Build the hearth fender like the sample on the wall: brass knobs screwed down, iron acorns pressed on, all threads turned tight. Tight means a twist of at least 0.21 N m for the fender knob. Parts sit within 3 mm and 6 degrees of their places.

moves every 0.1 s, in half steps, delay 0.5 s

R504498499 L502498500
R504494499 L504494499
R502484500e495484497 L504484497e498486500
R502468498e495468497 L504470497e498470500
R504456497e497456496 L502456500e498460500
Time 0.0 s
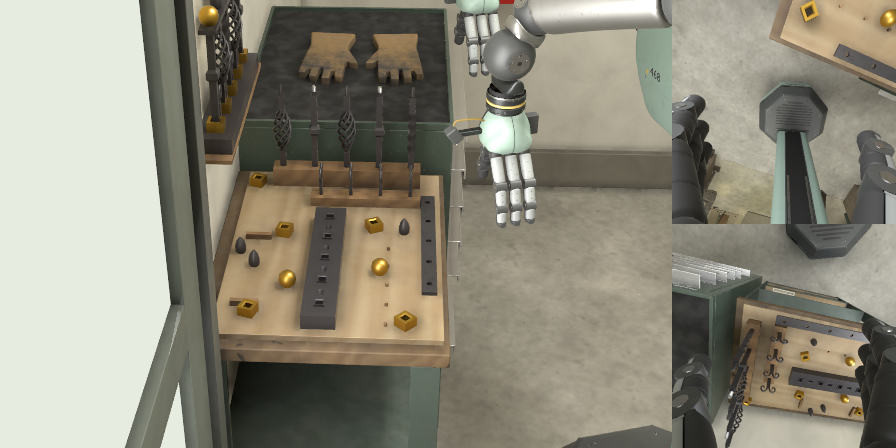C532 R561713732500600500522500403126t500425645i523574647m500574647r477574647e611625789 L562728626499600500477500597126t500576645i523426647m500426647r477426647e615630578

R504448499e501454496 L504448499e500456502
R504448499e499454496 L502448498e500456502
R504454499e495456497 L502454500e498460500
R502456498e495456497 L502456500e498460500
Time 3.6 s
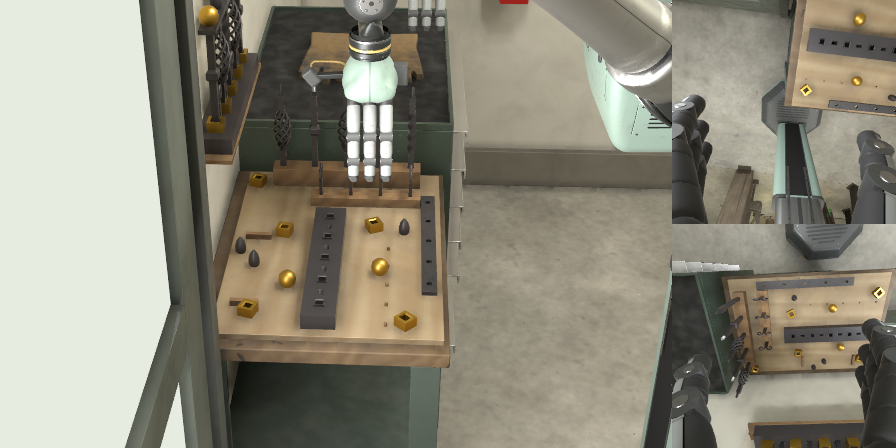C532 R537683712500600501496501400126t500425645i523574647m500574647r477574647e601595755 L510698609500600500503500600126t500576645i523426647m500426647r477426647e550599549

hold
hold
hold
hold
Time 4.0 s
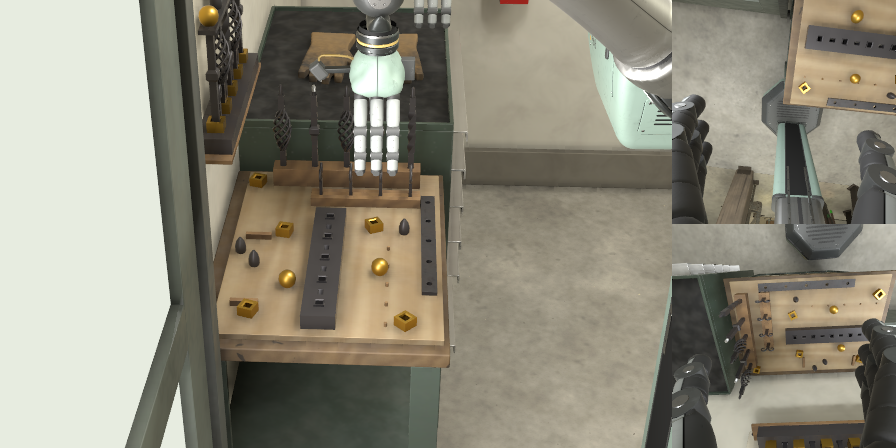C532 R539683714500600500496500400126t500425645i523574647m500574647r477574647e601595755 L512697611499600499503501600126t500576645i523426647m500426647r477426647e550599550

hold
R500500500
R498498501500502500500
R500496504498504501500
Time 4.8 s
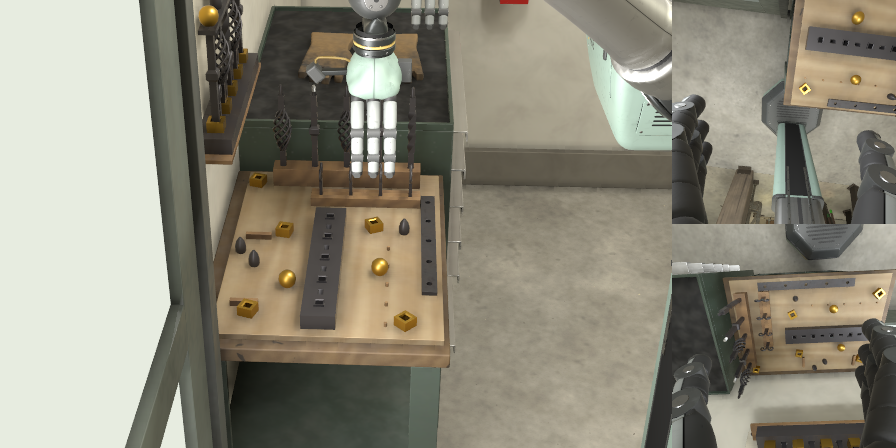C532 R538683714500600500496500400126t500425645i523574647m500574647r477574647e601595755 L511698610499600500503500600126t500576645i523426647m500426647r477426647e550599550

R505498522493510505500e524516516
R506500524493512503500e528518518 L501500497
R507500525491512504500e529522520
R509504525492512506500e531526521
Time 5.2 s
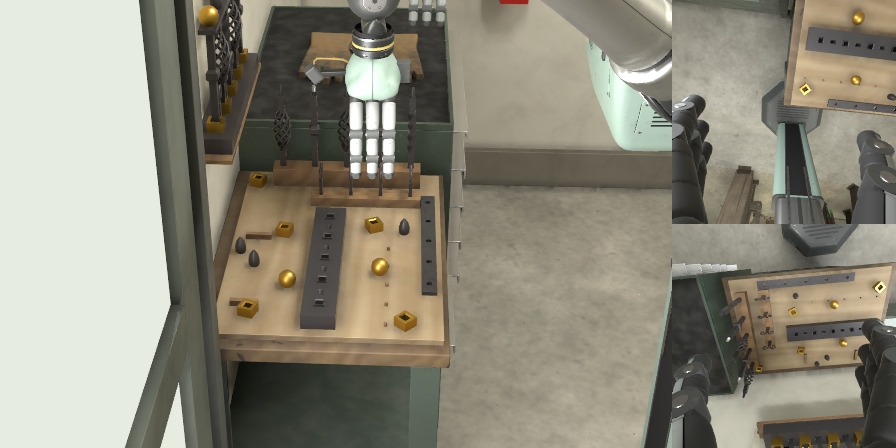C532 R538682717498600497491497400126t500425645i523574647m500574647r477574647e605597758 L511697610499600500503500600126t500576645i523426647m500426647r477426647e550599550

R510506524490512507500e532530523
R510508522487512506500e530534524
R508510518485512505500e528540525
R508514514485510505500e526546526
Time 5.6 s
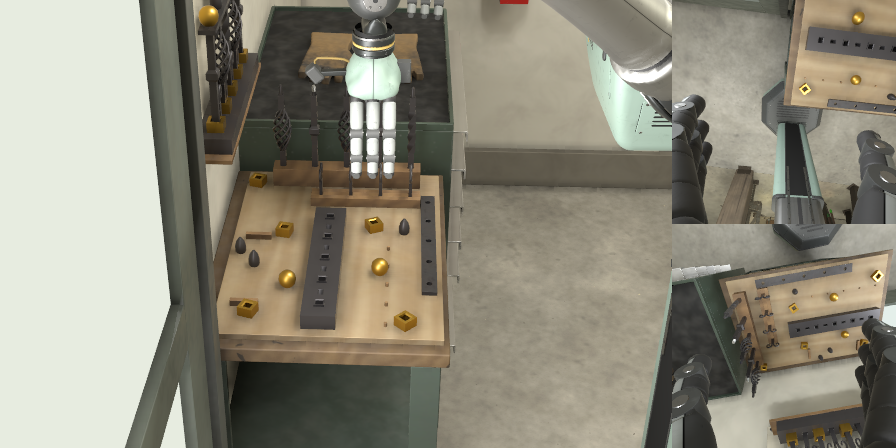C532 R539683723494600492483491402126t500425645i523574647m500574647r477574647e612601762 L511698610500600500503500600126t500576645i523426647m500426647r477426647e550599550

R506516508485510505500e524548525
R506520504485508505500e519552524
R504524498483506505500
R502526490482504504500
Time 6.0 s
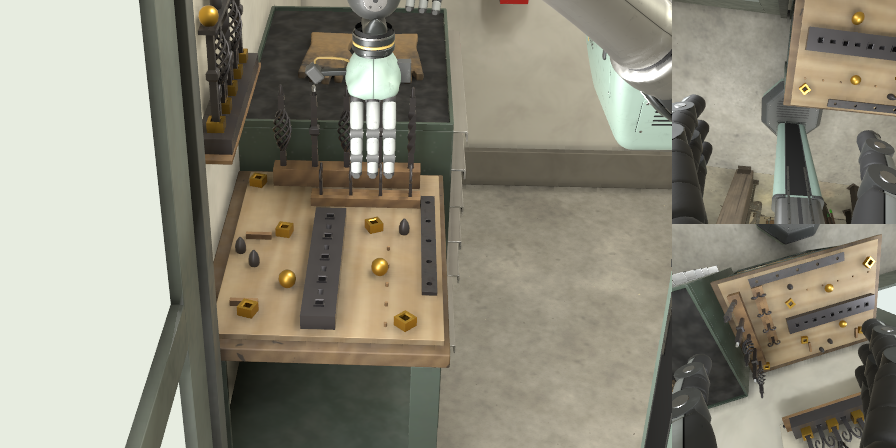C532 R540685728489598483475480405126t500425645i523574647m500574647r477574647e619610768 L512698610499600500503500600126t500576645i523426647m500426647r477426647e550599550

R499526483481502502500e501562522
R496526476482500504500e491568519
R494528466482496504500e485570520
R491528460484494503500e475568518
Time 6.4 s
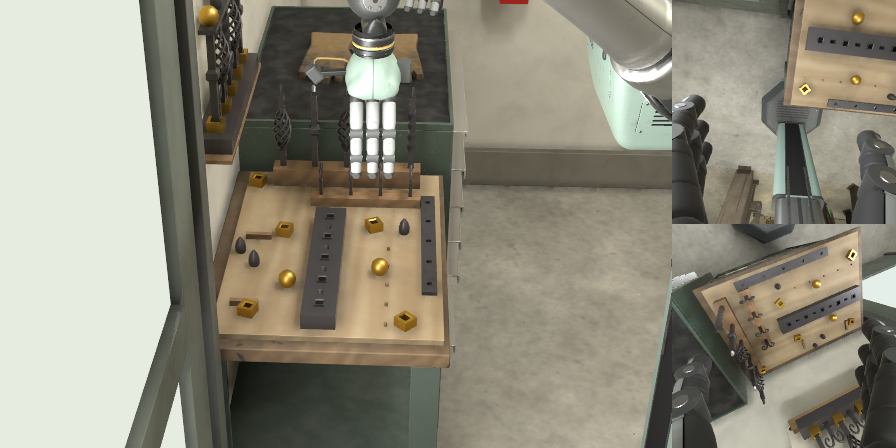C532 R541689730485595473470470409126t500425645i523574647m500574647r477574647e624619772 L511698610499600500503500600126t500576645i523426647m500426647r477426647e550599550

R491526454483492501500e465562511
R489524446485488500500e460558513
R488520442487486501500e449556509
R488518438490484502500e445550504
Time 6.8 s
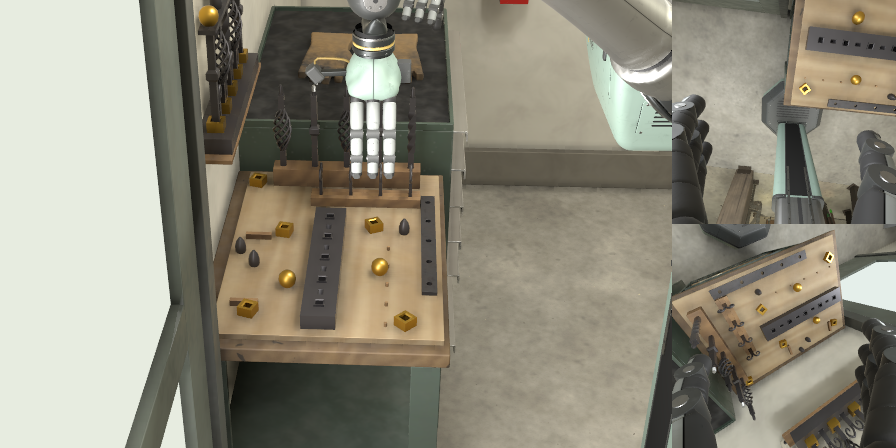C532 R540695726482590460470456415126t500425645i523574647m500574647r477574647e625632777 L511698610499600500503500600126t500576645i523426647m500426647r477426647e550600550

R489516435492482501500e443542499
R492516436494482501500e437532497 Le498500505
R492512438496482502500e439520494
R494508437501480502500e432510490
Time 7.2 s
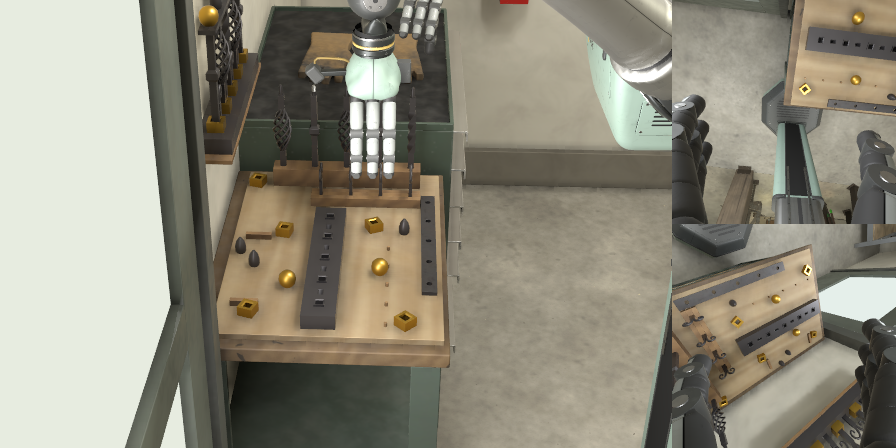C532 R537702714486583447478445420126t500425645i523574647m500574647r477574647e616648780 L511698610499600500503500600126t500576645i523426647m500426647r477426647e550599550

R498510440505478502500e428500486
R498508446508478503500e428496486
R500508454508480503500e438486483
R501510462512480501500e437476482
